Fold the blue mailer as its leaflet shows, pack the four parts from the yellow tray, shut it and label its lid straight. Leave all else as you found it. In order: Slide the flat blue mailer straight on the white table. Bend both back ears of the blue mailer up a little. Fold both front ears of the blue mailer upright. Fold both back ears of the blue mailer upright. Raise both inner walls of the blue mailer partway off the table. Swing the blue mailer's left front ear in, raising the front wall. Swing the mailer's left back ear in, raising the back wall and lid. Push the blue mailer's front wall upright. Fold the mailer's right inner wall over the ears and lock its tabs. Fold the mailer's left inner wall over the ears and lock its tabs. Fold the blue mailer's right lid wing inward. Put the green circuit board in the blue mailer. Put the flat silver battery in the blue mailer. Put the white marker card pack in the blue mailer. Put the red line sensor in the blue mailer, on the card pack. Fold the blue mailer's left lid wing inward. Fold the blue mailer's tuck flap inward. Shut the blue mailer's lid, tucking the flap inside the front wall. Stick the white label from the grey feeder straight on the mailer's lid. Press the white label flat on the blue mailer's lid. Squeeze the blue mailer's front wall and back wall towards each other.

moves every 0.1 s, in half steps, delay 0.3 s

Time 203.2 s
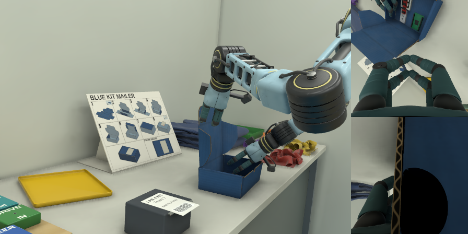C508 R560591567435567536452500412003t518490631i519509631m481510630r481490630e654529590 L527538507486580559481556419000t518508628i519494628m481493628r481506628e562513405

L529468626479526533500
L530470628479526533500r500506502
L528472621482524532500i500497501
L520480586487518523500
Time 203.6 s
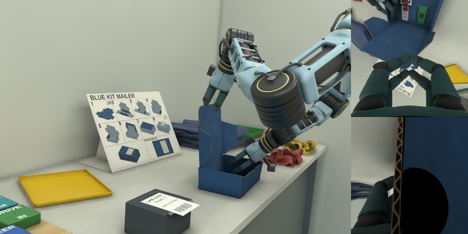C508 R560591567435567535452500412003t518490631i519509631m481510630r481490630e655529590 L531529524480584551459540418001t518509630i519492629m481492630r481507630e552515424

L512490543
hold
L502500501
hold
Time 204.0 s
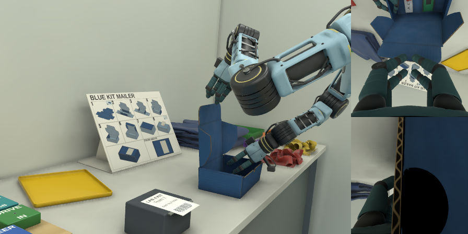C508 R560591567435567535452500412003t518490631i519509631m481510630r481490630e654529590 L535525543471585545443523421008t518512631i519488631m481489631r481512631e546512448

L499504502
L491530503503498503500
L480558504504496507500
L473570506
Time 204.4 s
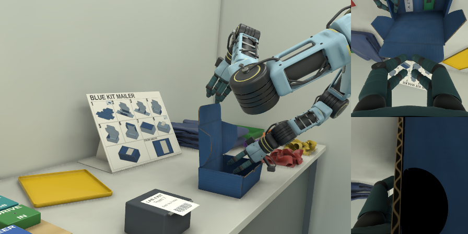C508 R560591567435567535452500412003t518490631i519509631m481510630r481490630e655529590 L535525543471584545442522421008t518512631i519488631m481489631r481512631e545512450

L474562509502498507500
L488540505508500515500
L505520497517500528500
L517508491521500540500
